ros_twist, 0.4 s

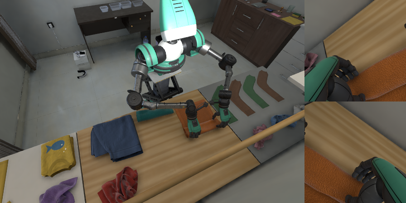R 540 -116 850, -15 11 -98, 97 -17 -16, 42, tips 15 18 124, 21 75 125, 4 76 125, -13 76 122, -28 78 109. L 573 62 852, -17 -6 -98, -97 17 15, 42, tips 15 -18 124, 21 -75 125, 4 -75 125, -13 -76 122, -28 -78 109. Base. Camera 767 -583 1738, -52 31 -80, 51 86 1

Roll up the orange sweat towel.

right_twist: {linear: {x: 0.031, y: -0.006, z: -0.021}, angular: {x: 0.06, y: 0.32, z: 0.00}}
right_gripper: {position: 0.042}
right_thumb: {thumb_x: 0.000, thumb_y: 0.000, thumb_z: 0.000}
right_index: {index_x: 0.000, index_y: 0.000, index_z: 0.000}
right_middle: {middle_x: 0.000, middle_y: 0.000, middle_z: 0.000}
right_ring: {ring_x: 0.000, ring_y: 0.000, ring_z: 0.000}
right_little: {little_x: 0.000, little_y: 0.000, little_z: 0.000}
left_twist: {linear: {x: 0.030, y: -0.005, z: -0.022}, angular: {x: 0.04, y: 0.34, z: -0.01}}
left_gripper: {position: 0.042}
left_thumb: {thumb_x: 0.000, thumb_y: 0.000, thumb_z: 0.000}
left_index: {index_x: 0.000, index_y: 0.000, index_z: 0.000}
left_middle: {middle_x: 0.000, middle_y: 0.000, middle_z: 0.000}
left_ring: {ring_x: 0.000, ring_y: 0.000, ring_z: 0.000}
left_little: {little_x: 0.000, little_y: 0.000, little_z: 0.000}
cmd_vel: {linear: {x: 0.000, y: 0.000}, angular: {z: 0.000}}
